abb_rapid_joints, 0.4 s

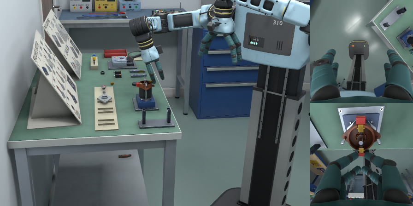R joints 34 75 -28 109 -81 105 -13, 376 -337 118, -21 25 -95, -72 -69 -2, 11, tips 19 -13 131, 19 14 131, -19 8 129, -19 -9 130. L joints 106 6 -80 84 -75 103 -9, 408 -52 273, 0 0 -100, 0 -100 0, 112, tips 19 66 131, 19 -66 131, -19 -66 131, -19 66 131. Torso joints 746. Base. Camera 1591 556 657, -74 -55 -40, -60 80 2
T_ROB_R: MoveAbsJ [33.6,74.7,-27.6,109.3,-81.0,104.5,-13.4], vmax, fine, tool0;
T_ROB_R: g_MoveTo 11.3;
T_ROB_R: Set_thumb [18.9,-13.4,131.1];
T_ROB_R: Set_index [18.6,14.0,131.1];
T_ROB_R: Set_middle [-18.6,8.0,129.0];
T_ROB_R: Set_ring [-18.6,-8.7,129.6];
T_ROB_L: MoveAbsJ [106.5,5.9,-79.7,83.7,-74.6,103.3,-8.9], vmax, fine, tool0;
T_ROB_L: g_MoveTo 111.7;
T_ROB_L: Set_thumb [18.6,66.1,131.0];
T_ROB_L: Set_index [18.6,-66.1,131.0];
T_ROB_L: Set_middle [-18.6,-66.1,131.0];
T_ROB_L: Set_ring [-18.6,66.1,131.0];
Set_torso [745.8];
Set_base [0.0,0.0,0.0];

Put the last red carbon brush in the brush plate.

T_ROB_R: MoveAbsJ [32.6,74.8,-28.0,109.2,-81.7,103.3,-14.0], vmax, fine, tool0;
T_ROB_R: g_MoveTo 0.0;
T_ROB_R: Set_thumb [18.9,-10.4,130.1];
T_ROB_R: Set_index [18.6,8.9,129.2];
T_ROB_R: Set_middle [-18.6,8.1,128.9];
T_ROB_R: Set_ring [-18.6,-9.1,129.5];
